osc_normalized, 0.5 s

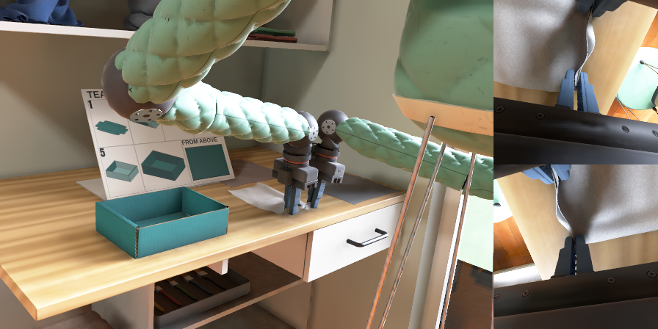R 559 -387 814, 8 15 -99, 99 -12 6, 4. L 567 -298 815, 5 -6 -100, -99 13 -6, 7. Base. Camera -83 670 1221, 62 -74 -25, -75 -65 7

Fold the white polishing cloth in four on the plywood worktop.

[0.017, 0.003, 0.000, -0.004, -0.002, 0.000, 1.00, 0.020, -0.001, 0.001, -0.002, -0.006, 0.000, 0.88, 0.000, 0.000, 0.000]
